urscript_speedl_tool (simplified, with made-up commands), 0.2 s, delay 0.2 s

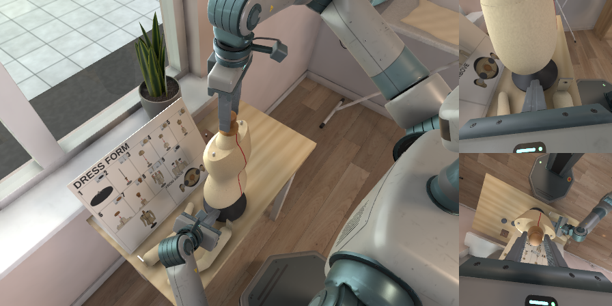R 17 516 470, 0 100 0, -35 0 -94, 45. L -13 919 412, 36 65 67, 88 0 -47, 0. Base. Camera 948, 3 81 58, 100 -4 0

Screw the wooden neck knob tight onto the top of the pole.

right: speedl(in_tool([-0.001, 0.002, -0.004, 0.00, 0.00, -0.04]), a=5)
right: rq_move(245)
left: speedl(in_tool([0.000, 0.000, 0.000, 0.00, 0.00, 0.00]), a=5)
left: rq_move(255)
set_base([0.000, 0.000, 0.00])
